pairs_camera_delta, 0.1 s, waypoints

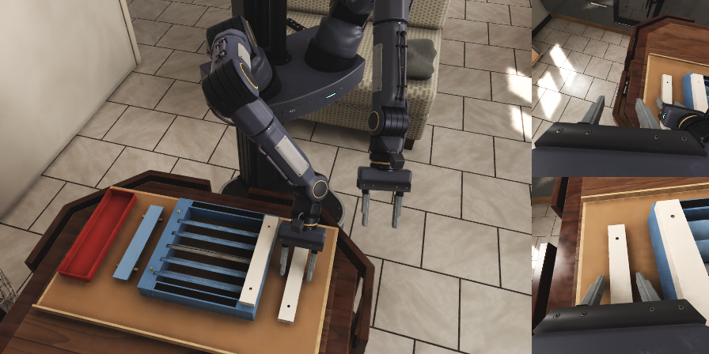R 75 236 1090, -14 97 19, -97 -17 17, 56. L 257 101 993, -5 99 11, -100 -6 7, 56. Base. Camera 1749, -2 -67 -74

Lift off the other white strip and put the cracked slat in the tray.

R: position x=-11 y=-60 z=-67 rotation rx=+0.4 ry=+5.0 rz=-2.6 | L: position x=+0 y=+0 z=+1 rotation rx=+0.2 ry=+0.4 rz=+0.3 | base forward=+0 left=+0 turn_left=+0.1
